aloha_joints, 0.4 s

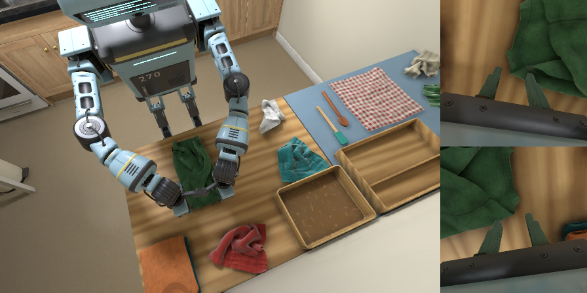R joints 109 9 -107 48 103 -66 -52, 652 -87 852, 7 14 -99, 100 -2 6, 41. L joints 104 3 -97 39 95 -71 -54, 656 55 847, 6 -15 -99, -100 -1 -6, 43. Torso joints 436. Base. Camera 888 6 1704, -45 13 -88, 37 93 -5
[1.820, 0.060, -1.686, 0.689, 1.657, -1.233, -0.951, 0.39, 1.906, 0.162, -1.867, 0.842, 1.801, -1.154, -0.916, 0.38, 0.436, 0.000, 0.000, 0.000]

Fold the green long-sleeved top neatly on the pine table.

[1.759, -0.077, -1.665, 0.413, 1.666, -1.251, -1.091, 0.39, 1.830, 0.078, -1.845, 0.665, 1.808, -1.174, -1.011, 0.38, 0.436, 0.000, 0.000, 0.000]
